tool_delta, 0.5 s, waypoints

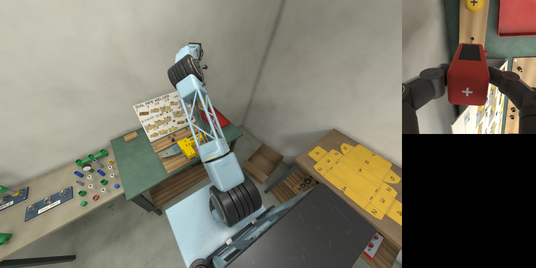R -39 620 1012, 0 100 5, 45 5 -89, 35, tips 0 -30 175, 30 95 176, 0 28 177, -30 94 177. Base. Camera 875, 0 77 63, 100 0 0

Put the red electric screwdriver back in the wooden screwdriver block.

R500501507500500500485t500526490i500500500m500459481r500500500
